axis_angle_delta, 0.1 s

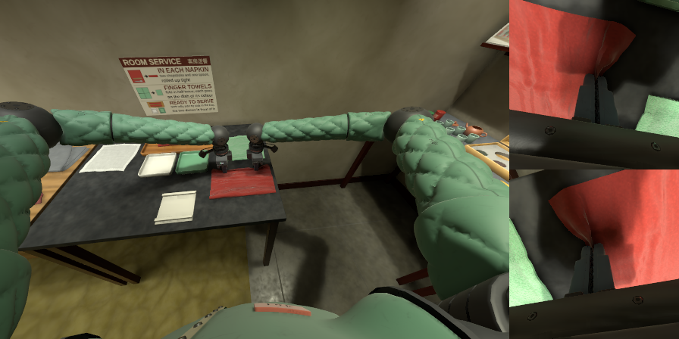R 745 -86 813, 0 0 -100, -100 0 0, 2. L 745 74 813, 1 -1 -100, 100 -1 1, 2. Base. Head -7 46. Camera 140 0 1436, 69 -9 -72, -12 -99 1

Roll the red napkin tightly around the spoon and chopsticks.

right position: -0.1 0.0 -0.2; rotation: -0.31 0.91 0.28 0.2; gripper: 0.5
left position: -0.2 0.0 -0.2; rotation: 0.16 0.97 -0.16 0.2; gripper: 0.5
base: 0.0 0.0 0.0
head: -0.1 0.0
